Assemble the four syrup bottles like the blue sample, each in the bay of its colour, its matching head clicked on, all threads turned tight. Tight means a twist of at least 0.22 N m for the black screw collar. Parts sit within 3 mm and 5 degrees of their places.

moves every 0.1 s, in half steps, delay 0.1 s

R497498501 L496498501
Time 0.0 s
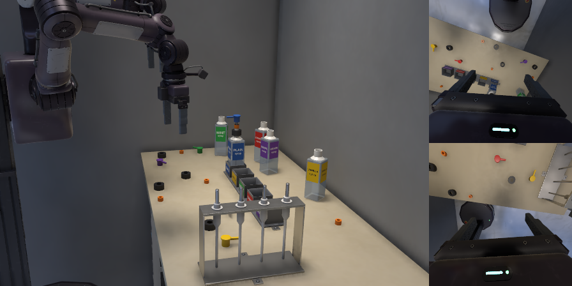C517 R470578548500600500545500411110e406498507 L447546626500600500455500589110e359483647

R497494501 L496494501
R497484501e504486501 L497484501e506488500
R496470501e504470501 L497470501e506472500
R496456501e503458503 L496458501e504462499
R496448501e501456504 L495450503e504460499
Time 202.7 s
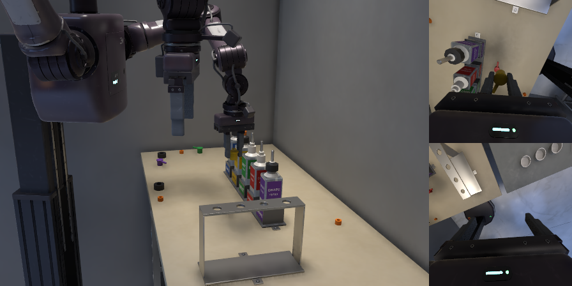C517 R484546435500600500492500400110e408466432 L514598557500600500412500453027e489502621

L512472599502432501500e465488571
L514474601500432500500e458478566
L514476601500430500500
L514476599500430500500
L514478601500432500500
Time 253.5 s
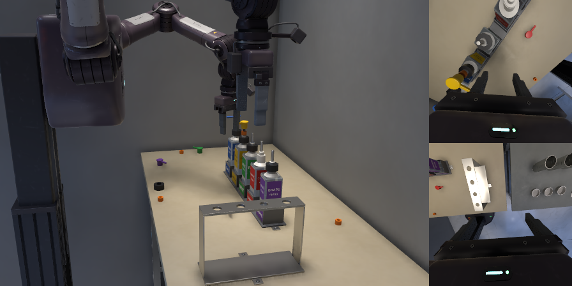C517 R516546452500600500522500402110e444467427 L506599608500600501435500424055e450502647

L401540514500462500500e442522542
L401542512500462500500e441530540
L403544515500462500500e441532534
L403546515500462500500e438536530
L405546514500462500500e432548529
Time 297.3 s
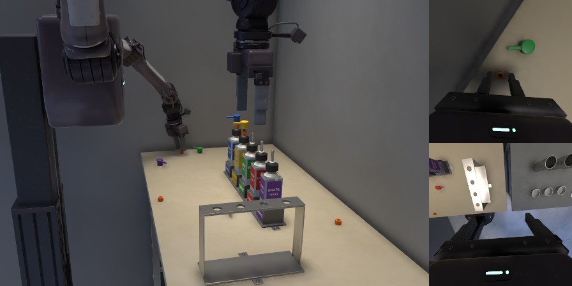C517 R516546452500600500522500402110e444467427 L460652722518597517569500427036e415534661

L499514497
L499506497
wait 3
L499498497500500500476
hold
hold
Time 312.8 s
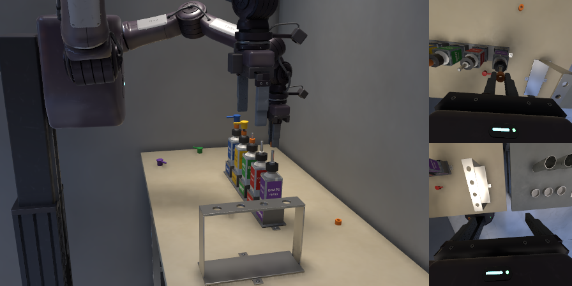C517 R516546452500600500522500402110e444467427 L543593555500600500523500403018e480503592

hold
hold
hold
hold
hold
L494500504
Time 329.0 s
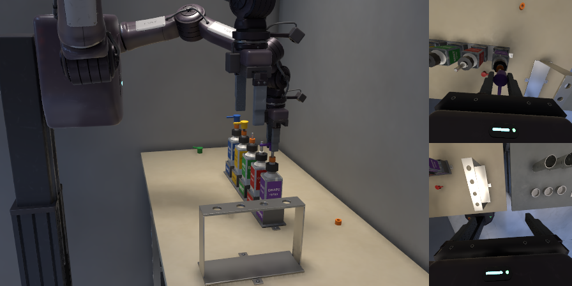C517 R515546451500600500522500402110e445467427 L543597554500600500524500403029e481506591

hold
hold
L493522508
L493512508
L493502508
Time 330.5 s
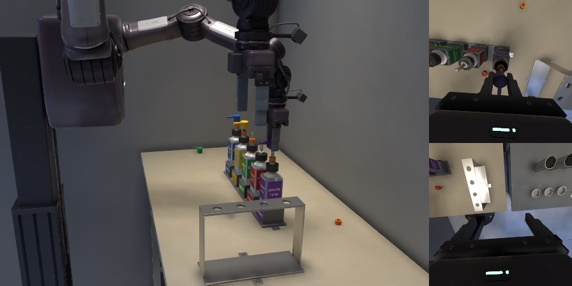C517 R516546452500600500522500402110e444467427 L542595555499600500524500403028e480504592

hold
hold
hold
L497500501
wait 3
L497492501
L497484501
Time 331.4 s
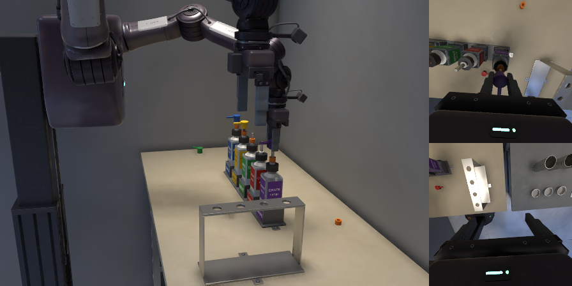C517 R516546452500600500522500402110e444467427 L543594555499600500524500403028e480504592

L496482501
L495484503
hold
hold
hold
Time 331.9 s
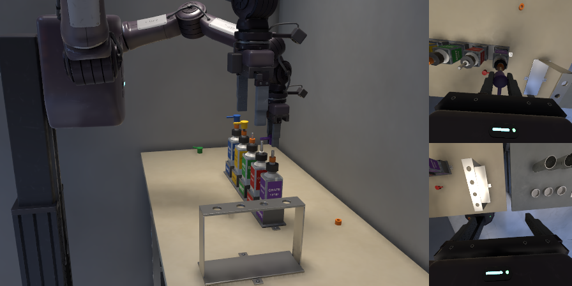C517 R516546452500600500522500402110e444467427 L542592555499600500524500403028e480502592

hold
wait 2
L496502501494500498500e500498506
L498506499489502496500
L499508502486502498500
L497508501486502498500
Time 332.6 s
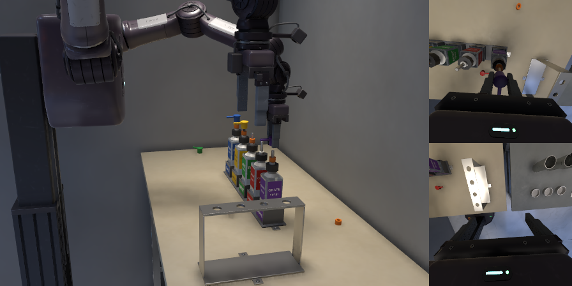C517 R516546452500600500522500402110e444467427 L543594555500600493523494403028e480502597

hold
hold
hold
hold
hold
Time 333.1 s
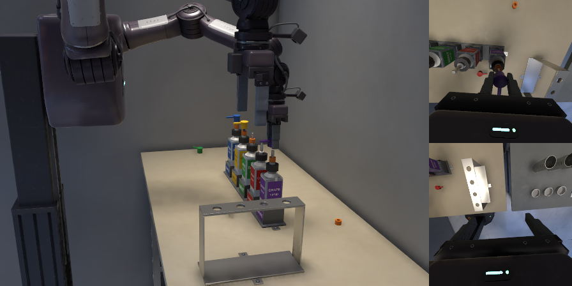C517 R516546451500600500522500402110e444467427 L543594554501600490522490403028e479503599

hold
hold
hold
hold
L497504501
L497508501500502500500
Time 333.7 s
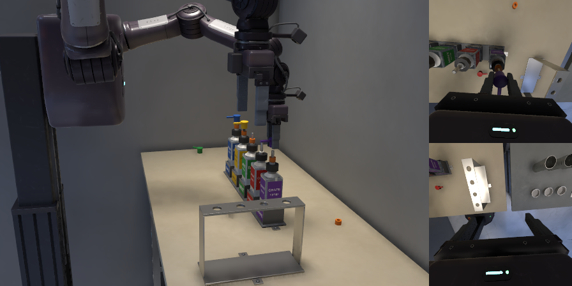C517 R516546452500600500522500402110e444467427 L543594554501599490522490403028e479503599

L495514503
L495516503
L497516503
L497512501
L497506501
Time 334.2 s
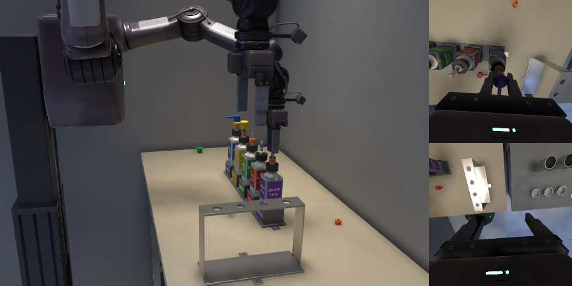C517 R516546452500600500522500402110e444467427 L543598554501600490521490403028e480506599

hold
hold
L495498503500500500516
hold
hold
hold
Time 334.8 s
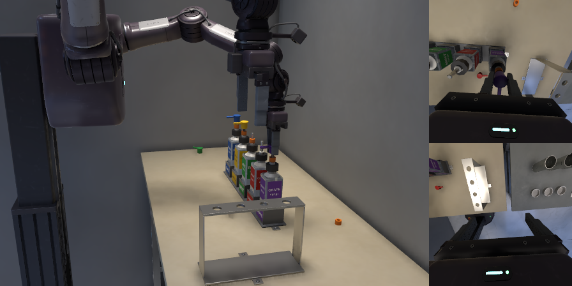C517 R516546452500600500522500402110e444467427 L543599554501600490521490403044e480506599

hold
L497488501
L496478501
L496466501
L497460501
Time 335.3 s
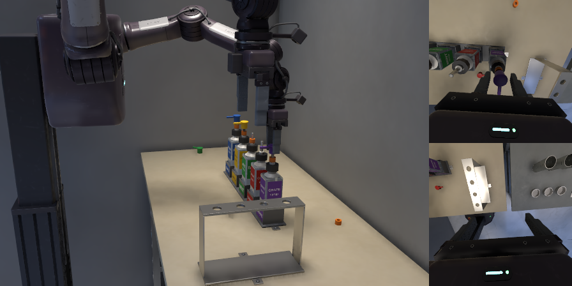C517 R516546452500600500522500402110e444467427 L543595554501600490521490403044e479503599

L497468503504500501500
L496480505508500501500
L498492506512500502500
L498498506514500502500
L497498503510500501500
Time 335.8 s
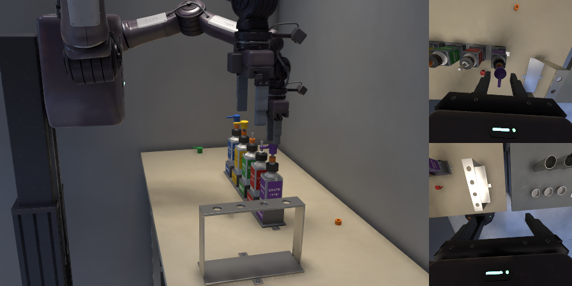C517 R516546452500600500522500402110e444467427 L543590555499600498521499402044e479501593

hold
hold
L497500503
hold
hold
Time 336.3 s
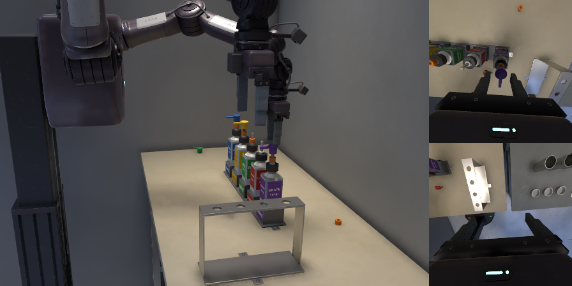C517 R516546452500600500522500402110e444467427 L543590555499600500521500402044e480501591

L496498501500500500460
L496498501500500500460
L495498503500500500460
hold
L497498503500500500462
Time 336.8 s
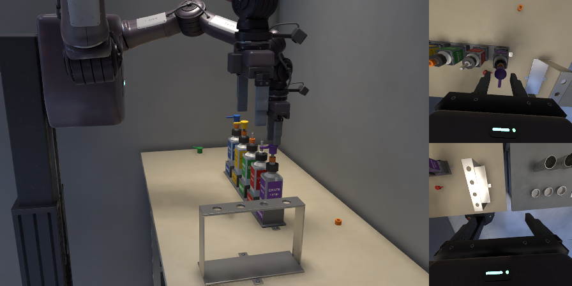C517 R516546452500600500522500402110e444467427 L543590555499600500521501402031e480500591

hold
hold
hold
L496500501
L495506503
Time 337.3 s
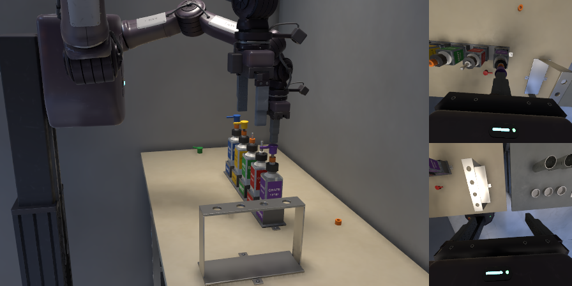C517 R516546452500600500522500402110e444467427 L543590555499600500521501402000e480501591

L495510503
L497514503
L497516501
L496518501
L495526503500500500500
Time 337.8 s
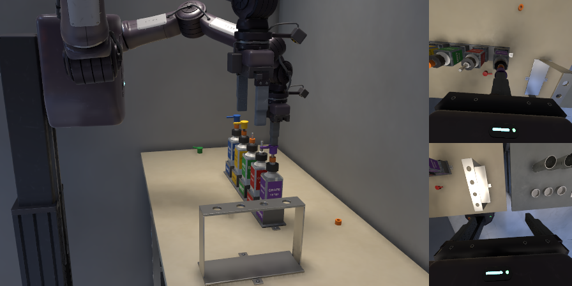C517 R515546452500600500522500402110e444467427 L543592555500600500522500402000e480502591

L495532503
L495536503
L496536501
L496534501
L496524501
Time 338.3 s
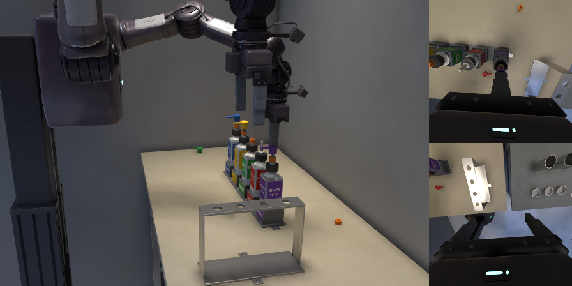C517 R515546452500600500522500402110e445467427 L543592555500600500522500402000e480503591

L496512501
L496498501
L495484503
L493482502
hold
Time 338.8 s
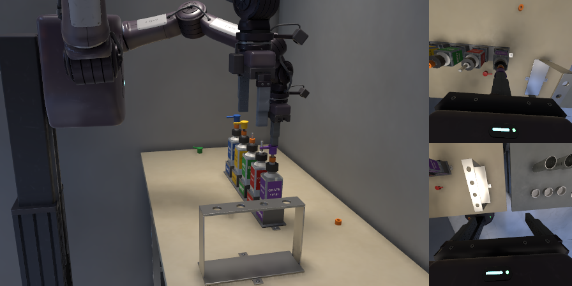C517 R517546452500600500522500402110e444467427 L544591555499600500521501402000e480501591

hold
hold
L497498501500500500540
L497500501500500500540
L497500501498500499540
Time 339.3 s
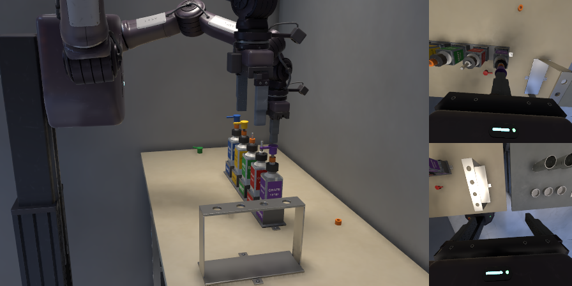C517 R516546452500600500522500402110e444467427 L543590555499600500521501402000e480501591

L495498503498500499540
L495498503500500500540
hold
hold
hold
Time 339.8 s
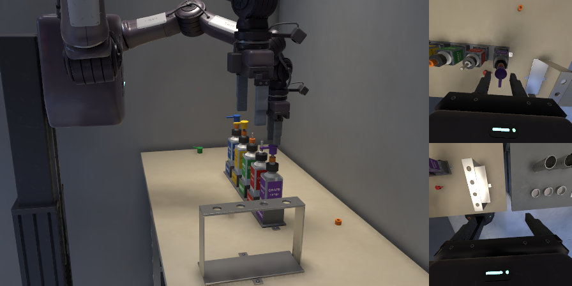C517 R516546452500600500522500402110e444467427 L543590555499600500521500402046e480501591

hold
L495510503
L495520503
L495524503499500502500
L497522501
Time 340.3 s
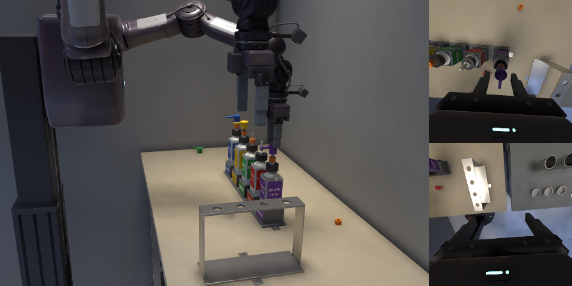C517 R516546452500600500522500402110e444467427 L543594555498600500521500402046e480503591

L497518501
L496514501
hold
hold
L497498503
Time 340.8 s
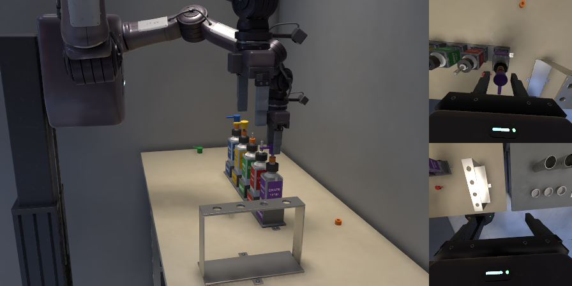C517 R516546452500600500522500402110e444467427 L543597555498600500521500402046e481505591

hold
L495500503500500500460
L496500501500500500460
L496498501500500500460
hold
hold
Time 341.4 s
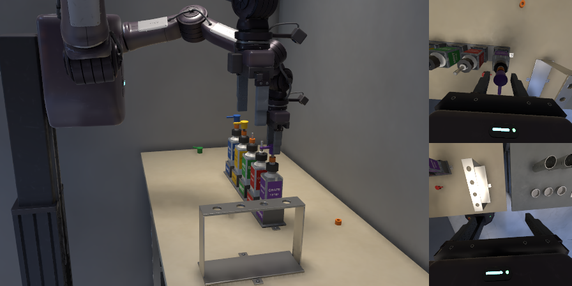C517 R516546452500600500522500402110e444467427 L543597555498600500521501402038e481505591

L497498503501500498469
hold
L497494503
L497492503
L497490501
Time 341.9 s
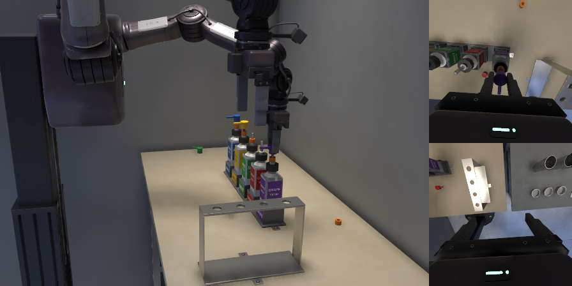C517 R516546452500600500522500402110e444467427 L543596555498600500521501402027e481504591

L497492501
L496494501
hold
L497496503
hold
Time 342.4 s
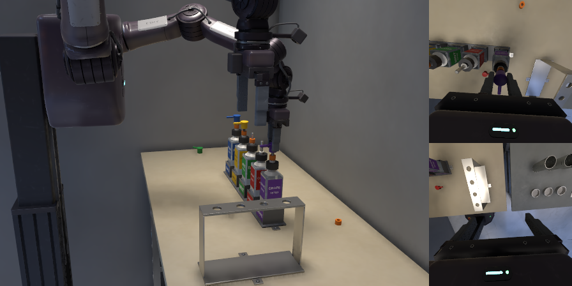C517 R516546452500600500522500402110e444467427 L543595555498600500521501402027e480504591

hold
hold
L496504501
L496510501
hold
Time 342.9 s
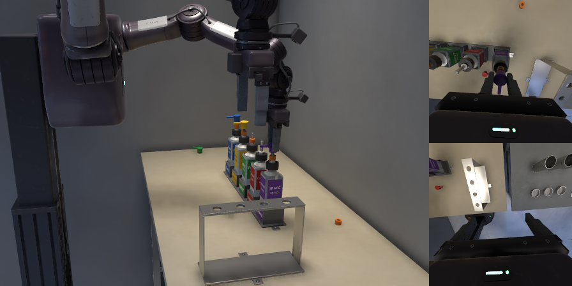C517 R516546452500600500522500402110e444467427 L543597555498600500521501402027e481505591

L497502503
hold
hold
L496498501498500499517
hold
hold
